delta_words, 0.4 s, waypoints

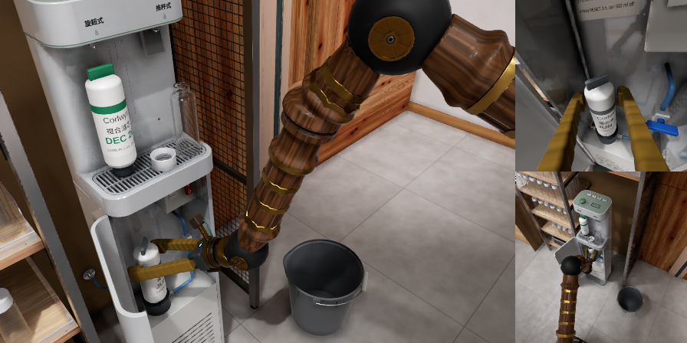R -287 817 739, -82 47 32, 37 1 93, 80. Camera 1403, 0 59 81, 100 0 0

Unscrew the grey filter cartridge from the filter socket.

R right 1 down 1 cw 24
